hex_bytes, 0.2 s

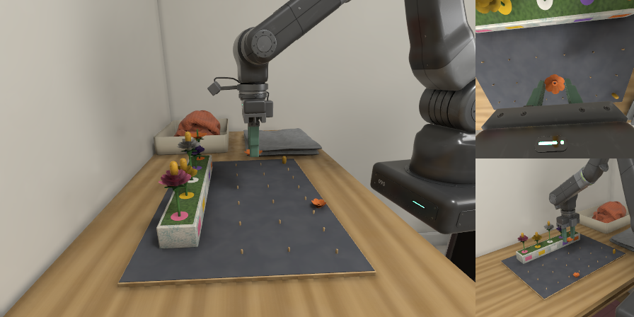R 33 180 592, 0 100 -1, -3 1 100, 40. Camera 309, -1 33 95, 100 3 0

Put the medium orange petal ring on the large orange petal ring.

8F590478A800800800A44
